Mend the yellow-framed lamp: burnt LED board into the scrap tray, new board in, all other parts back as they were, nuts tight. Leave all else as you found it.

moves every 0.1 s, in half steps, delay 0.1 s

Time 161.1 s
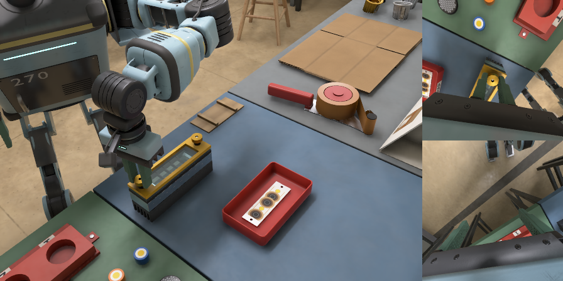C541 R369642412500600501591500541110e295598398 L454655399500600501418500557023e492602466

L500502500501610502500
L500502500501610502500
L498502501500610500500e501500502
L498502501500610500500
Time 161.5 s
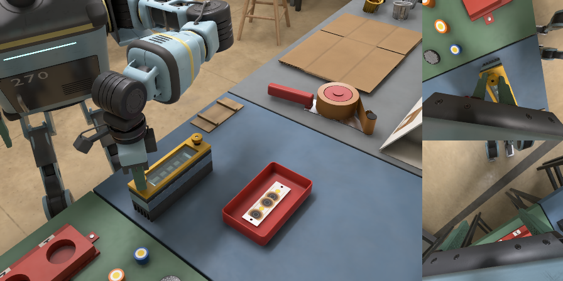C541 R369642412500600501591500541110e295597398 L454655399500600501488499599023e493604465

L498502501501610502500
L498502501501610502500
L498502501501610502500
L498502501501610502500
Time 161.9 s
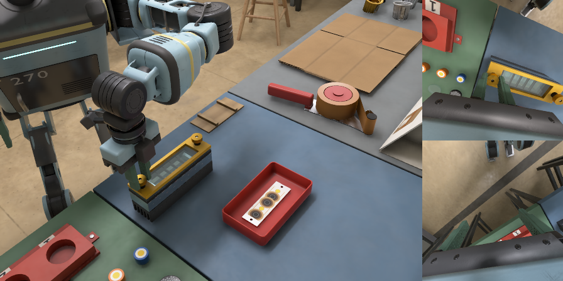C541 R369642412500600501591500541110e295597398 L454655399500600500566500575023e493605465

L498502501501610502500
L498502501500610500500
L498502501500604500500e501498502
L500502500501576502500
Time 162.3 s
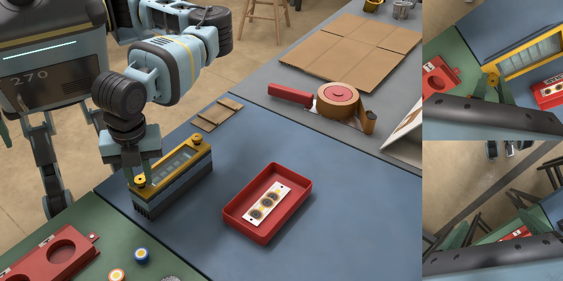C541 R369642412500600501591500541110e295597398 L454655399500600500600500502023e493607465

L500502500500540500511
L500502500500496500500
L500502500500458500500
L500500500500424500500
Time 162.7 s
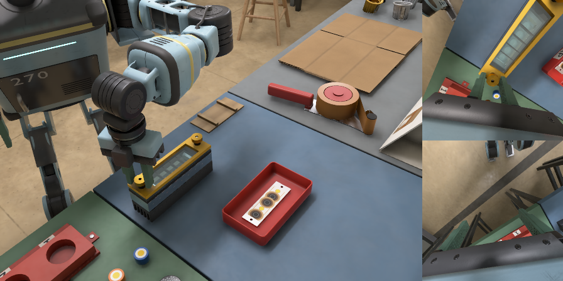C541 R369642412500600501591500541110e295597398 L454656399500600500595500470034e493606465

L498498501500400500500
L500498500500392500500
L500500500500390500500
L500500500500390500500e500492500
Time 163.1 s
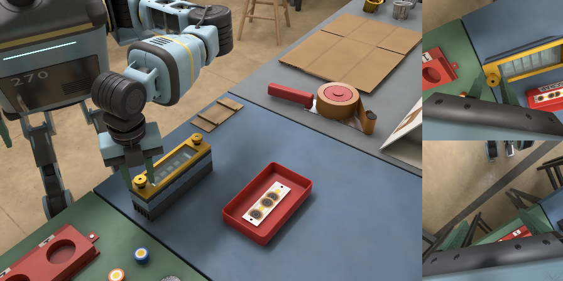C541 R369642412500600501591500541110e295597398 L454656399500600501593500537034e493606465

L500500500500390500500
L500498500500390500500
L500496500500392500500
L501502502500390500500e499486503
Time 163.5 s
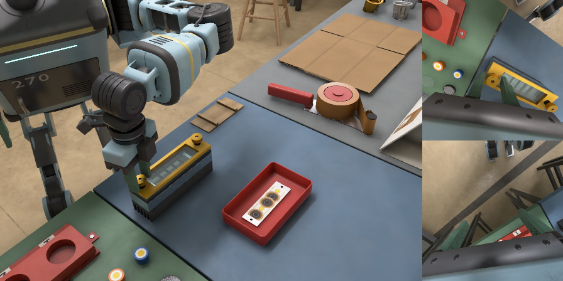C541 R369642412500600501591500541110e295598397 L454655399500600501534500594034e493605465

L500502500500390500500
L500500500500390500500
L500504500502390499500
L499498498500390500500
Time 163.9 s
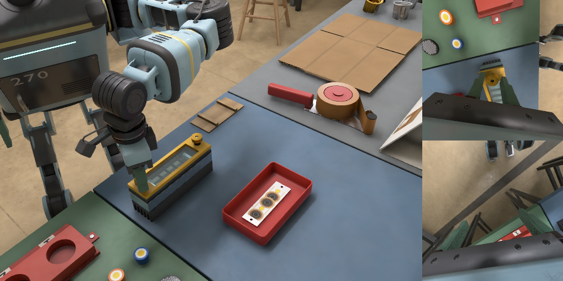C541 R369642412500600501591500541110e295597398 L454656399500600501453499588034e493603466

L500498500500392500500
L500500500500392500500
Re500500500 L500500500499390498500e498486501
L500500500499390498500
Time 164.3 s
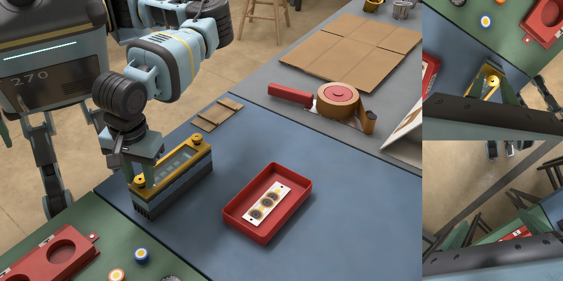C541 R369642412500600501591500541110e295597398 L454656399499600501403499524034e492602466

L500498500500390500500
L500500500501390502500
L500500500500390500500e497484502
L500500500502390499500
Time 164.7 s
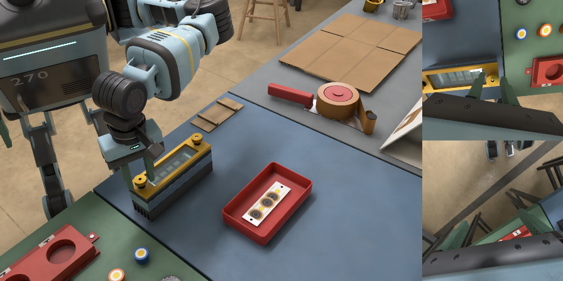C541 R369642412500600501591500541110e295597398 L454655399499600500417500444034e492600466

L500498500502392499500
L500498500500392500500
L500500500500390500500
L500500500500390500500
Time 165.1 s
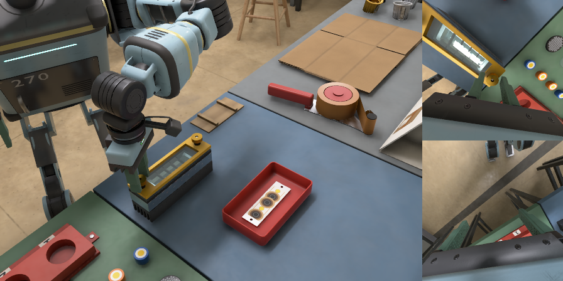C541 R369642412500600501591500541110e295598397 L454655399500600501476501403034e491597466

L500500500500396500486
L500500500500424500500
L500500500500458500500e497490499
L500500500500482500500
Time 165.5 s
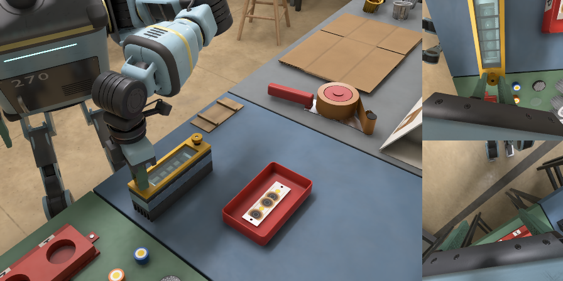C541 R369642412500600501591500541110e295598397 L454655399500600500556501417024e491595466

hold
L500500500502500499495
hold
hold
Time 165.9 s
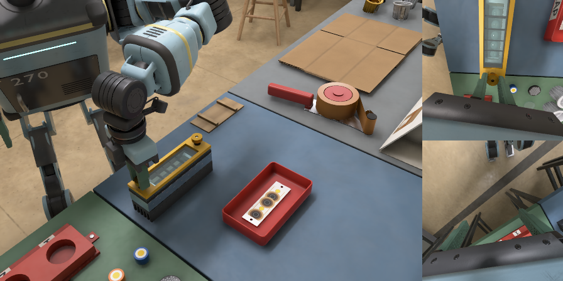C541 R369642412500600501591500541110e295597397 L454655399500600501562501422023e491594466

L500500500500524500500
L500500500500550500500
L500500500500578500500
L500500500500598500500
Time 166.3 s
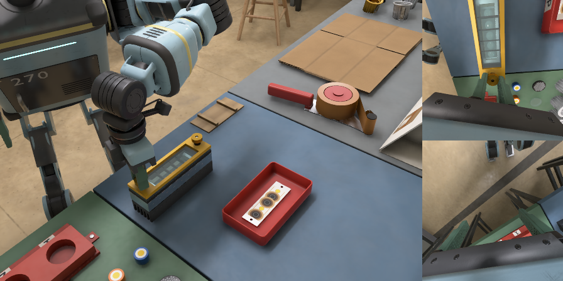C541 R369642412500600501591500541110e295597398 L454655399500600501552501414023e491595466

L500500500500606500500
L500500500500610500500
L500500500500610500500e501508497
L500500500501610502500
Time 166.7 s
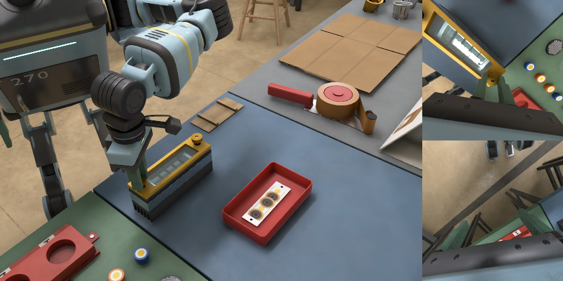C541 R369642412500600501591500541110e295597398 L454655399500600500470501405023e492598466

L500500500501610502500
L500500500500610500500
L500500500500608500500e501508497
L500500500500610500500
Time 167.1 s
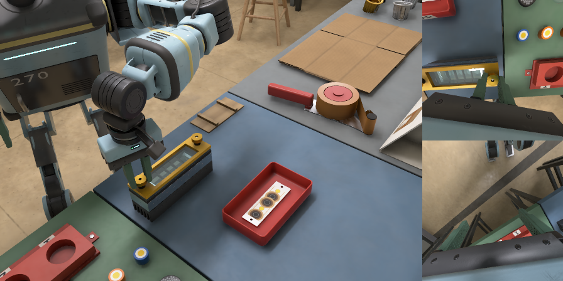C541 R369642412500600501591500541110e295597398 L454655399500600501409500458023e492600466

L500500500500610500500
L500500500501610502500
L500502500501610502500e502504499
L500502500501610502500
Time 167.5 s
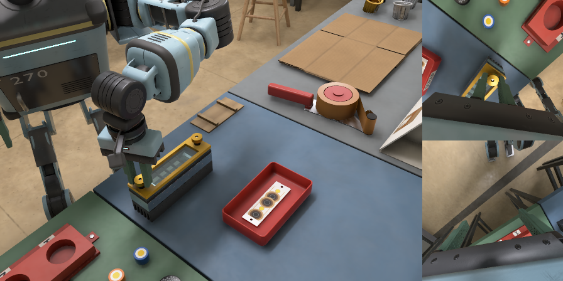C541 R369642412500600501591500541110e295597398 L454655399500600501408500540023e492602466

L500502500501610502500
L500502500501610502500
L500502500501608502500
L498502501501608502500
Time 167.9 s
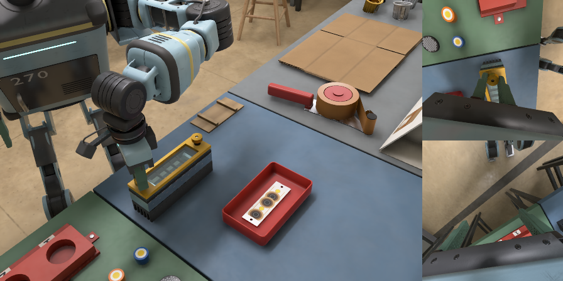C541 R369642412500600501591500541110e295597398 L454655399500600501468500595023e492603465

L498502501501610502500e501500502
L498502501501610502500
L498502501501610502500
L498502501501610502500
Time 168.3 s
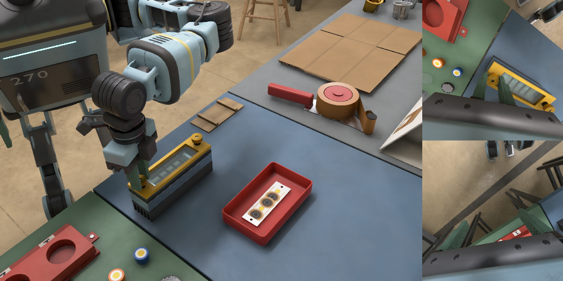C541 R369642412500600501591500541110e295597398 L454655399500600500549500587023e493604465

L498502501501610502500
L498502501501610502500
L498502501501610502500
L498502501501604502500
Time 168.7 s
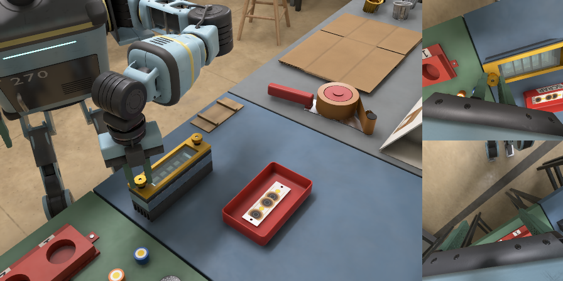C541 R369642412500600501591500541110e295597398 L454655399500600500597500522023e493606465

L498502501500576500500
L500502500500538500511
L500502500500496500500
L500500500500458500500e500494500
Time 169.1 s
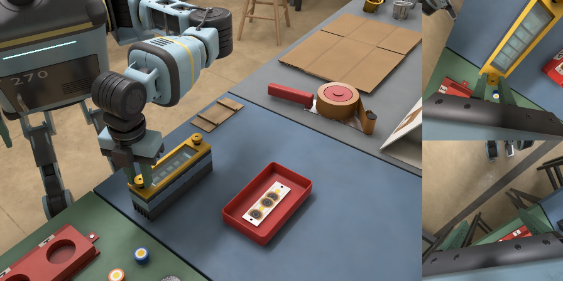C541 R369642412500600501591500541110e295597398 L454656399500600501594500467032e493608465

L500498500500424500500
L500498500500400500500
L500498500500392500500
L500500500500392500500e501488504
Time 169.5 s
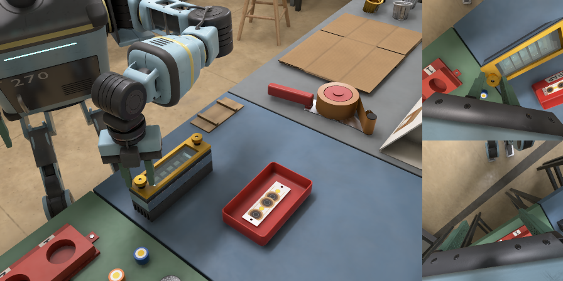C541 R369642412500600501591500541110e295598398 L454656399500600501598500518034e493607465

Re500500500 L500500500500390500500
L500500500500390500500e499494498
L501504502502390499500
L501494497499390498500
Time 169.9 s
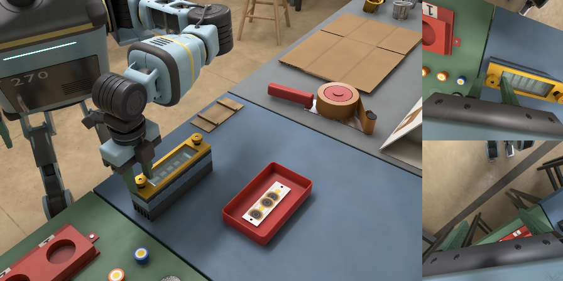C541 R369643412500600501591500541110e295598397 L454656399500600501553499585034e493606465

L500502500500390500500
L500500500500390500500e501488502
L500500500500390500500
L500500500500392500500
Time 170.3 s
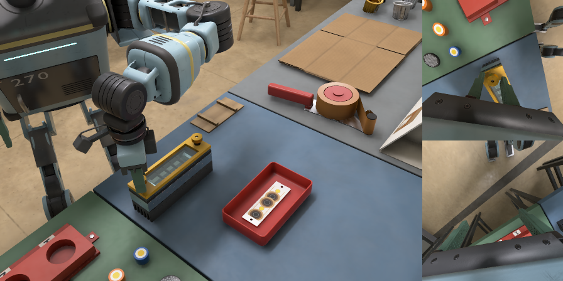C541 R369642412500600501591500541110e295598397 L454656399500600501472499596034e492604465

L500500500500392500500
L500500500499390498500
L500500500499390498500
L500500500500390500500e499488503
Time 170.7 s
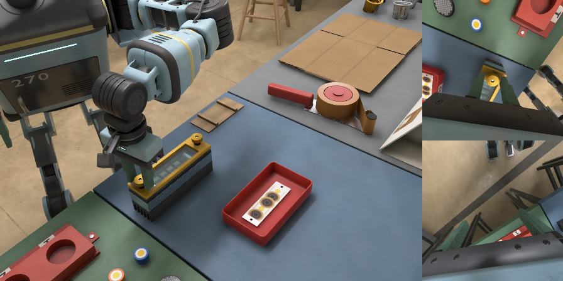C541 R369642412500600501591500541110e295598397 L454656399499600501415499553034e492602466

L500500500500390500500
L500500500500390500500
L498502501500390500500
L500498500500390500500e497488499
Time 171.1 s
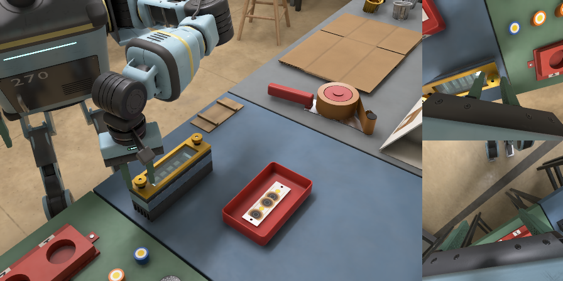C541 R369642412500600501591500541110e295598397 L454656399500600500404500472034e492600466

L500498500500392500500
L500500500500392500500
L500502500502390499500e494488499
L500500500500390500500
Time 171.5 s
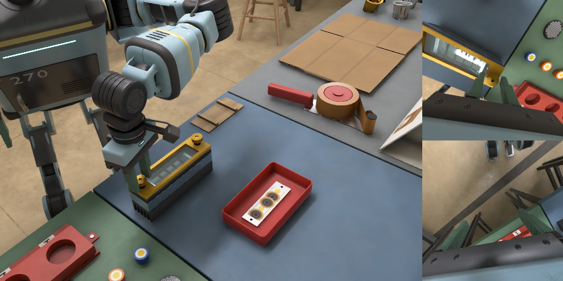C541 R369642412500600501591500541110e295597398 L454656399500600500456500410034e492598466

L500500500500390500500
L500498500500396500486e496486501
L500500500500424500500
L500500500500458500500
